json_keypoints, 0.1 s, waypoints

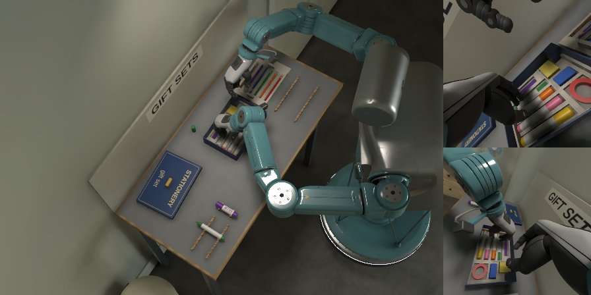R 564 -147 161, -13 20 -97, 84 54 0, 13, tips 15 27 124, 15 67 125, 6 44 74. L 605 -42 43, -3 13 -99, -91 41 8, 19, tips 15 -29 124, 24 -63 126, 7 -62 125. Base. Camera 454 780 1799, 9 -40 -91, -100 -7 -7
{"right": {"points": [579.7, -171.1, 277.2, 550.2, -156.4, 160.7, 577.8, -138.6, 160.5], "thumb": [14.6, 27.4, 124.0], "index": [15.0, 66.9, 125.2], "middle": [6.4, 43.5, 74.4]}, "left": {"points": [608.6, -57.3, 162.2, 587.7, -33.8, 44.8, 622.8, -49.6, 41.7], "thumb": [14.7, -29.0, 124.0], "index": [24.0, -63.4, 125.5], "middle": [7.1, -61.8, 125.3]}, "base": [0.0, 0.0, 0.000]}

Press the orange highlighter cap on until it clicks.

{"right": {"points": [627.8, -167.4, 256.7, 605.2, -156.5, 138.2, 634.9, -142.5, 138.4], "thumb": [14.9, 27.6, 124.2], "index": [14.9, 67.0, 125.2], "middle": [6.3, 43.5, 74.5]}, "left": {"points": [613.7, -20.8, 187.2, 589.9, -2.1, 69.5, 627.5, -12.7, 66.7], "thumb": [14.7, -29.1, 123.4], "index": [24.1, -63.3, 125.6], "middle": [7.0, -62.8, 125.3]}, "base": [0.0, 0.1, 0.000]}
